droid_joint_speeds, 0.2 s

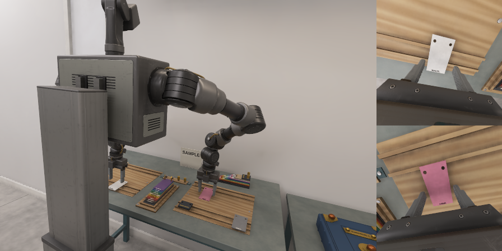R joints 73 33 -120 98 -50 -22 -32, 441 -259 879, 5 0 -100, 5 -100 0, 68. L joints 67 22 -126 128 -66 -43 17, 251 196 906, 0 0 -100, 6 -100 0, 68. Torso joints 933. Base. Camera -495 -549 1437, 89 41 -21, 43 -90 7

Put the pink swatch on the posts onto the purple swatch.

[-0.07, -0.02, -0.01, -0.06, 0.08, -0.04, -0.06, 0.38, 0.00, 0.02, 0.00, 0.00, 0.01, 0.00, -0.02, 0.38, 0.000, 0.000, 0.000, 0.00]
